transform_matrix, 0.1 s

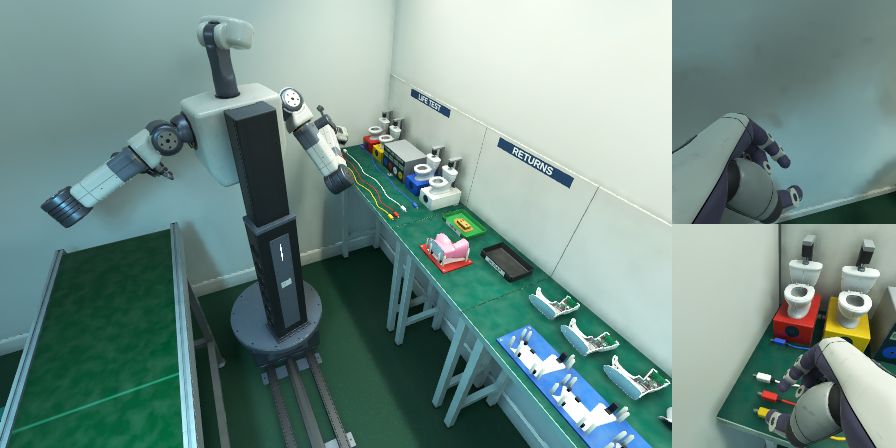R 248 -574 108, 55 -15 -82, -26 -97 0, 12, tips 15 28 124, 15 65 125, 6 44 74, -10 40 66, -22 39 59. L 401 202 124, -10 -57 -82, -98 17 1, 12, tips 15 -28 124, 15 -65 125, 6 -44 74, -10 -40 66, -22 -39 59. Base. Camera -1082 398 894, 63 -45 -63, -60 -80 -2
right matrix: 0.793 -0.259 0.551 0.248 -0.214 -0.966 -0.146 -0.574 0.571 -0.002 -0.821 0.108; gripper: 0.012; thumb: 0.015 0.028 0.124; index: 0.015 0.065 0.125; middle: 0.006 0.044 0.074; ring: -0.010 0.040 0.066; little: -0.022 0.039 0.059
left matrix: -0.140 -0.985 -0.105 0.401 -0.806 0.174 -0.565 0.202 0.575 0.005 -0.818 0.124; gripper: 0.012; thumb: 0.015 -0.028 0.124; index: 0.015 -0.065 0.125; middle: 0.006 -0.044 0.074; ring: -0.010 -0.040 0.066; little: -0.022 -0.039 0.059
base: 0.000 0.000 0.000

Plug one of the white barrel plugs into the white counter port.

right matrix: 0.791 -0.259 0.554 0.246 -0.214 -0.966 -0.146 -0.574 0.573 -0.003 -0.820 0.108; index: 0.015 0.066 0.125; middle: 0.006 0.044 0.075; little: -0.021 0.039 0.060
left matrix: -0.141 -0.985 -0.102 0.400 -0.806 0.174 -0.565 0.202 0.574 0.003 -0.819 0.125; index: 0.014 -0.066 0.125; middle: 0.006 -0.044 0.075; ring: -0.010 -0.041 0.067; little: -0.021 -0.039 0.060
base: 0.009 -0.002 0.003
